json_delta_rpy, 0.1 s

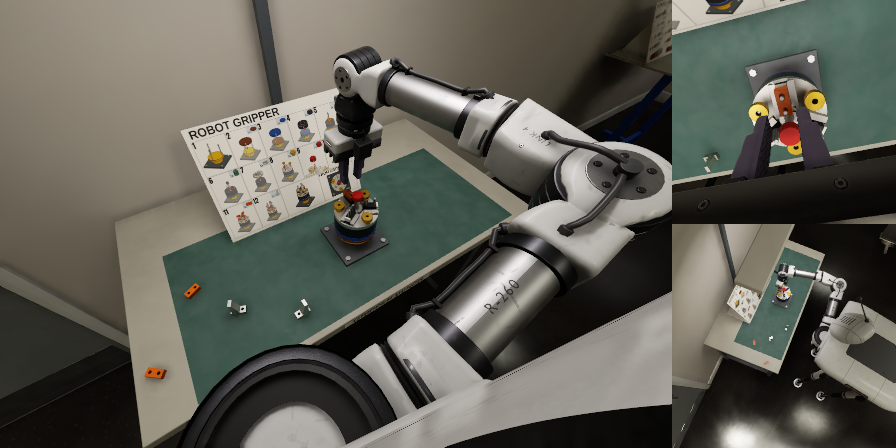R 680 -231 1053, 3 0 -100, 18 -98 1, 25. Base. Head -21 51. Camera 241 -27 1471, 59 -22 -78, -36 -93 0

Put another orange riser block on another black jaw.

{"base": {"forward": 0.3, "left": -2.4, "turn_left": 0.0}}
